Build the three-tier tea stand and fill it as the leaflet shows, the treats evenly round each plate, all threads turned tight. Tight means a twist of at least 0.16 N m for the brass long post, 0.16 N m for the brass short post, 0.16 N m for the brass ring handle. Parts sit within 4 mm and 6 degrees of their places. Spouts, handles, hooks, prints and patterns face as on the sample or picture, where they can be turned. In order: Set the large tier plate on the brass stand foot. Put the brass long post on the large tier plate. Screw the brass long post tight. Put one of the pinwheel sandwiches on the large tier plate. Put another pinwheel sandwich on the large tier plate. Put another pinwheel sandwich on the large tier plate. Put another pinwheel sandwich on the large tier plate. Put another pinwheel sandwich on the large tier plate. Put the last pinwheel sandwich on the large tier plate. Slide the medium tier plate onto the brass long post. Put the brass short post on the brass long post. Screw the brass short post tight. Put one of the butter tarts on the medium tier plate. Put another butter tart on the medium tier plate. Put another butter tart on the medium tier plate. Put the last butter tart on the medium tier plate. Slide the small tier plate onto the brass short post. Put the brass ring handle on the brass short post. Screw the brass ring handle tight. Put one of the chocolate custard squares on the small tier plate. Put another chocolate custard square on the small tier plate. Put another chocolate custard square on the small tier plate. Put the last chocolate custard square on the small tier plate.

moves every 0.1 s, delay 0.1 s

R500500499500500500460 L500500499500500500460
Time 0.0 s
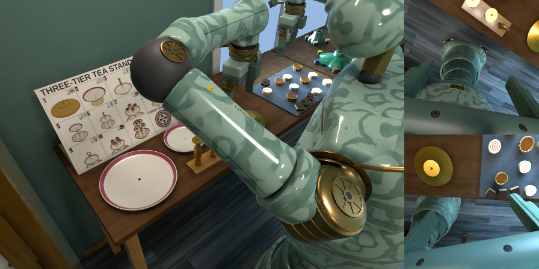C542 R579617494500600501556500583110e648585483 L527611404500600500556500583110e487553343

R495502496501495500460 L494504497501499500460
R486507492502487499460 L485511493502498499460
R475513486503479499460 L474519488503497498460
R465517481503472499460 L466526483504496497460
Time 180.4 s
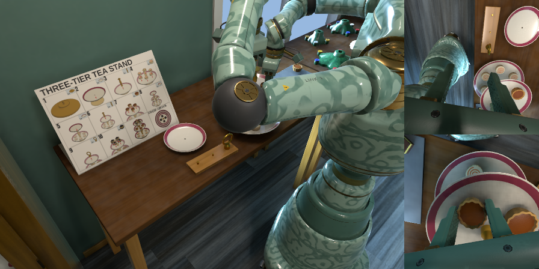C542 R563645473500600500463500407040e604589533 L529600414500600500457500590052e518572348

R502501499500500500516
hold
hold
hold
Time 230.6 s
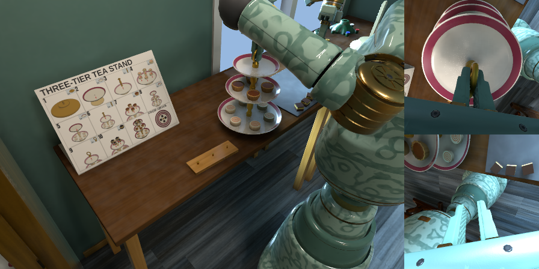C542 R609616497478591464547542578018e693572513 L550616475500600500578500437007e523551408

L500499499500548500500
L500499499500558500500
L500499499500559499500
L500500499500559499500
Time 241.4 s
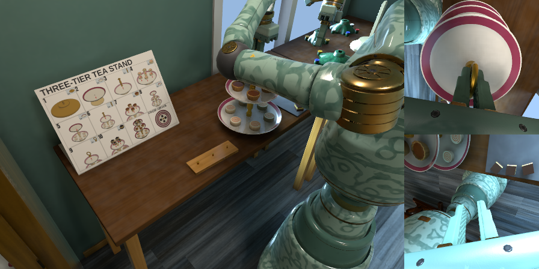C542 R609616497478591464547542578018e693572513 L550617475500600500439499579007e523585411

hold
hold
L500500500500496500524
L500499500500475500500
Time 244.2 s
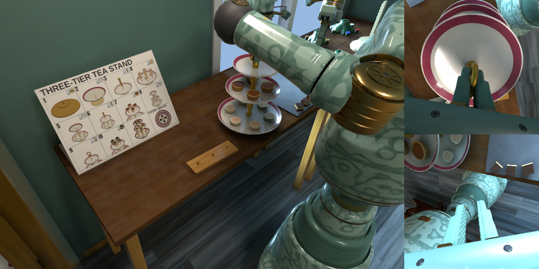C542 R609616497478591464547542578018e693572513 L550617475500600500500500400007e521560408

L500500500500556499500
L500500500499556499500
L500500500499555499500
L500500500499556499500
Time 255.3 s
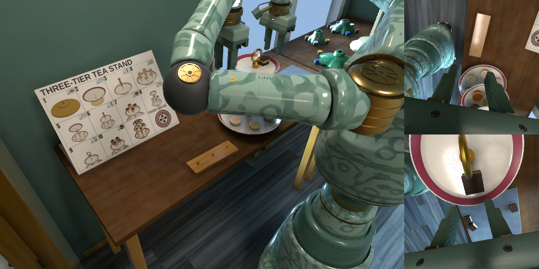C542 R567614484500600500438500578040e628560517 L518596420500600500445500583041e497568355

R545526517500498500500
R538538514500498499500
R533544512500498499500
R531546511500498499500
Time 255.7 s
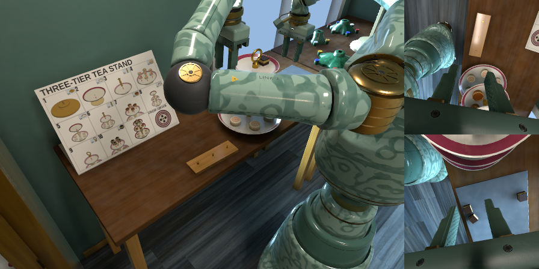C542 R585627491500600500435500576040e648567523 L518596420500600500445500583041e497568355

R531547511500498500500
R530547511500498500500
R530546511500498500500
R530546511500498500500
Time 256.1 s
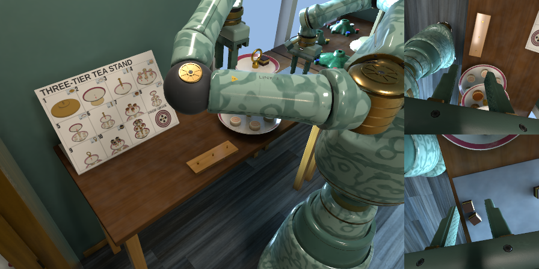C542 R598647495500600500433500574040e663579522 L518596420500600500445500583041e497568355

R530546511501498500500
R528544510501498500500
R525540509500498500500
R518533506
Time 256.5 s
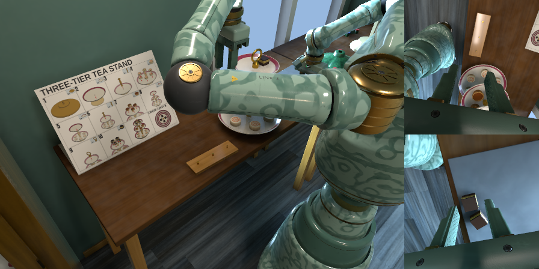C542 R610667500500600500431500572040e674587519 L518596420500600500445500583041e497568355

R509525503
R503513501
hold
R500500500
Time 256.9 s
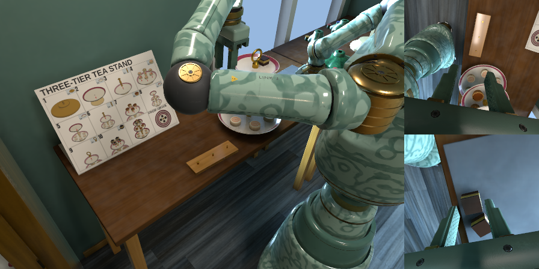C542 R614676501500600500430500572040e677590518 L518596420500600500445500583041e497568355

hold
R500501500
R500506500500499500500
R501512501
R501515501
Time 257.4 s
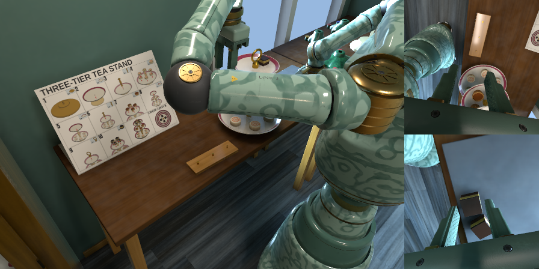C542 R614678501500600500430500571040e677591518 L518596420500600500445500583041e497568355

R501514500500500500497
R501508499500500500496
R500503500
R500500500500500500497
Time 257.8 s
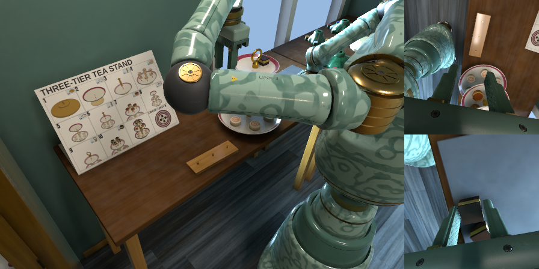C542 R614683502500600500430500571036e675593517 L518596420500600500445500583041e497568355

hold
R500499500500500500497
hold
hold
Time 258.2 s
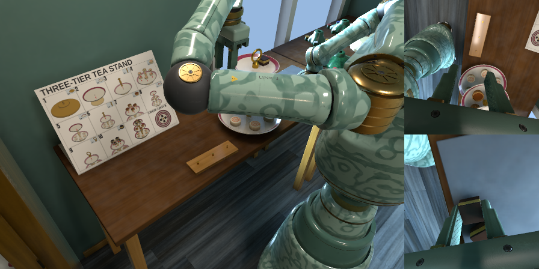C542 R614683502500600500430500571030e675593517 L518596420500600500445500583041e497568355

R500500500501500500497
hold
hold
hold
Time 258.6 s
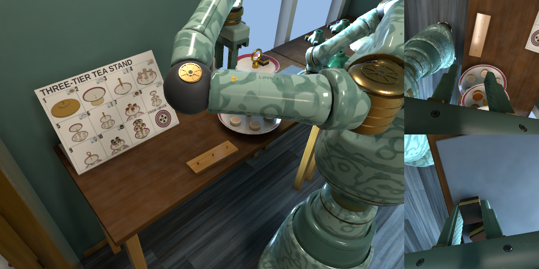C542 R614683502500600501430500571027e675593517 L518596420500600500445500583041e497568355

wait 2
R500488498499501500500
R498476497499503500500
R491467495500508500500
R484463491501515500500
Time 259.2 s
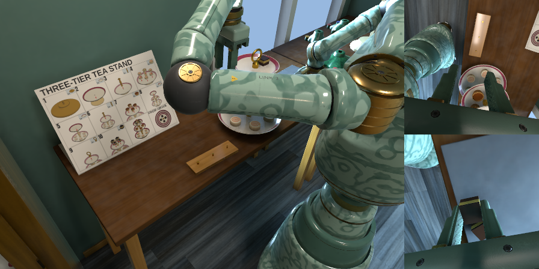C542 R613677501500600500432500574027e676591518 L518596420500600500445500583041e497568355

R478459487500520500500e483487507
R475458485500523500500
R475457484500524500500
R475456484500524500500
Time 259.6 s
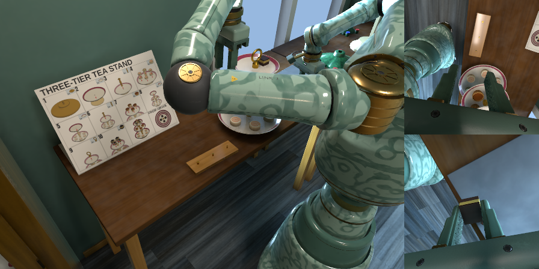C542 R603659495500600500458500591027e670586520 L518596420500600500445500583041e497568355

R474456484500524499500
R474457484500525499500
R474457484500525500500
R475457484500524500500
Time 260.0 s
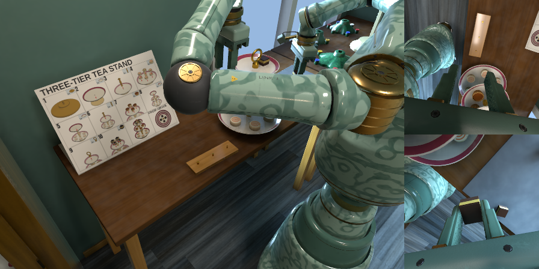C542 R592640489500600501493499600027e657578523 L518596420500600500445500583041e497568355

R475456484500524500500
R474457484499524500500
R472461483499524500500
R470467481500525500500
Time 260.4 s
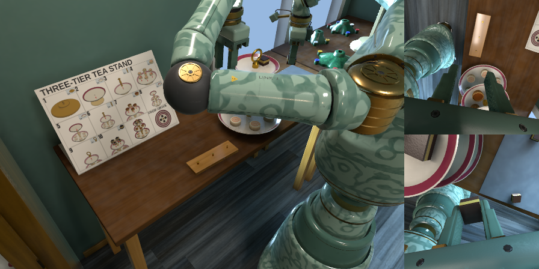C542 R581621482500600500528500596027e643564522 L518596420500600500445500583041e497568355

R466476478500525500500
R463484476500524501500
R460492475500523501500
R461499476500522501500
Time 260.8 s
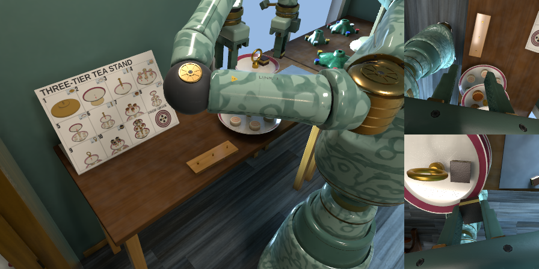C542 R566612473501600500561500579027e627551515 L518596420500600500445500583041e497568355

R472510483500518500500
R486519491500513501500
R496523497500507501500
R500521500
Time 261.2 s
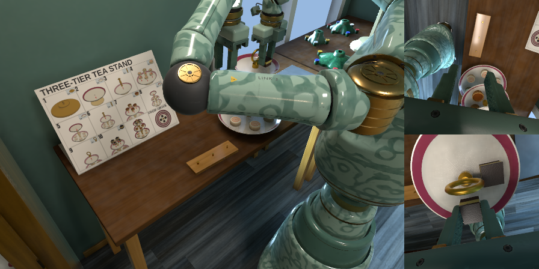C542 R555617466501600500578499562027e614550508 L518596420500600500445500583041e497568355

R500512500
hold
R501500500
hold
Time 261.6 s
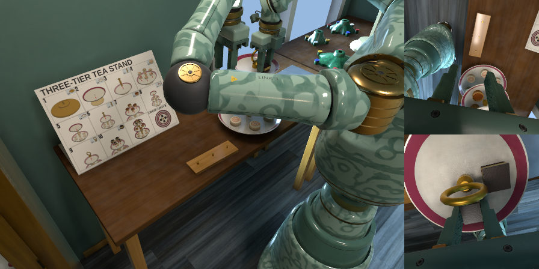C542 R555621466500600500579500562027e613553508 L518596420500600500445500583041e497568355

hold
hold
R501501500
R501502500
R501502500
